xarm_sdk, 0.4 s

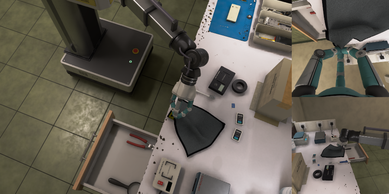R 644 -519 338, 1 -67 -74, 79 -46 42, 0, tips 0 -7 145, 6 7 145, -2 2 145. Camera 637 -836 1242, -14 35 -93, 93 36 0
arm.set_servo_cartesian([643.7, -519.2, 338.4, 150.7, 31.4, 43.5])
arm.set_gripper_position(0)
arm.move_thumb(0.0, -7.4, 144.8)
arm.move_index(6.5, 7.0, 144.9)
arm.move_middle(-2.0, 2.0, 145.0)

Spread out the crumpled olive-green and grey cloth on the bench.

arm.set_servo_cartesian([653.0, -469.1, 320.2, 156.3, 26.3, 46.2])
arm.set_gripper_position(186)
arm.move_thumb(0.0, 15.9, 129.1)
arm.move_index(-21.2, -12.4, 119.0)
arm.move_middle(26.2, -15.3, 117.4)
